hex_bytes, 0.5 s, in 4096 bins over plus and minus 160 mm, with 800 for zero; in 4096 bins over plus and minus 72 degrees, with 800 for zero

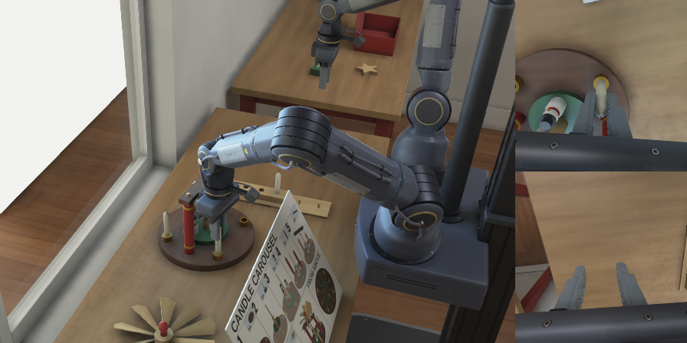R 231 861 1700, 0 100 0, -29 0 -96, 36. L -50 1011 1186, 1 100 1, -52 1 -85, 13. Base. Camera 1873, 2 57 82, 100 -4 0

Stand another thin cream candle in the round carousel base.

800800800800800800AC1802809889800800800EAF800800800
